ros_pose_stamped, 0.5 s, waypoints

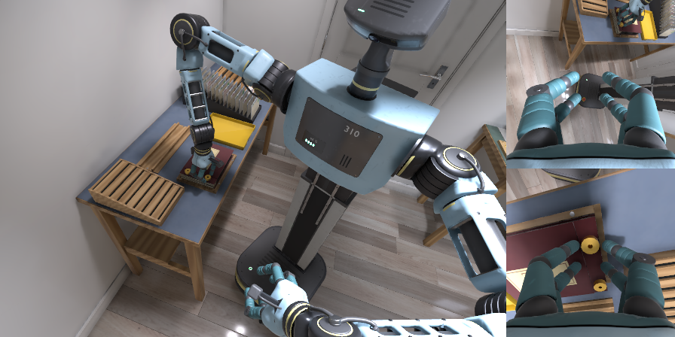R 204 -400 865, 0 0 -100, 98 20 0, 30, tips 18 -23 131, 19 23 131, -19 23 131, -19 -23 131. L 453 80 1112, -24 -63 -74, -90 -14 41, 31, tips 19 24 131, 19 -23 131, -19 -23 131, -19 23 131. Base. Camera 638 140 1667, -56 -39 -73, -66 74 11
right_pose: {position: {x: 0.2037, y: -0.4001, z: 0.8648}, orientation: {x: 0.633, y: 0.774, z: -0.001, w: 0.001}}
right_gripper: {position: 0.0303}
right_thumb: {thumb_x: 0.0184, thumb_y: -0.0230, thumb_z: 0.1313}
right_index: {index_x: 0.0186, index_y: 0.0235, index_z: 0.1310}
right_middle: {middle_x: -0.0186, middle_y: 0.0231, middle_z: 0.1311}
right_ring: {ring_x: -0.0186, ring_y: -0.0227, ring_z: 0.1310}
left_pose: {position: {x: 0.4533, y: 0.0803, z: 1.1124}, orientation: {x: 0.750, y: -0.555, z: 0.097, w: 0.345}}
left_gripper: {position: 0.0307}
left_thumb: {thumb_x: 0.0186, thumb_y: 0.0235, thumb_z: 0.1313}
left_index: {index_x: 0.0186, index_y: -0.0234, index_z: 0.1314}
left_middle: {middle_x: -0.0186, middle_y: -0.0228, middle_z: 0.1312}
left_ring: {ring_x: -0.0186, ring_y: 0.0228, ring_z: 0.1314}
base: {forward: 0.0000, left: 0.0000, turn_left: 0.000}

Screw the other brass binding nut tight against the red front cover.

right_pose: {position: {x: 0.2093, y: -0.3974, z: 0.8626}, orientation: {x: 0.502, y: 0.865, z: -0.001, w: 0.001}}
right_gripper: {position: 0.0298}
right_index: {index_x: 0.0186, index_y: 0.0239, index_z: 0.1305}
right_middle: {middle_x: -0.0186, middle_y: 0.0228, middle_z: 0.1312}
right_ring: {ring_x: -0.0186, ring_y: -0.0222, ring_z: 0.1303}
left_pose: {position: {x: 0.4533, y: 0.0805, z: 1.1125}, orientation: {x: 0.750, y: -0.555, z: 0.098, w: 0.346}}
left_gripper: {position: 0.0309}
left_index: {index_x: 0.0186, index_y: -0.0241, index_z: 0.1315}
left_middle: {middle_x: -0.0186, middle_y: -0.0226, middle_z: 0.1313}
left_ring: {ring_x: -0.0186, ring_y: 0.0227, ring_z: 0.1314}
base: {forward: 0.0000, left: -0.0001, turn_left: 0.000}
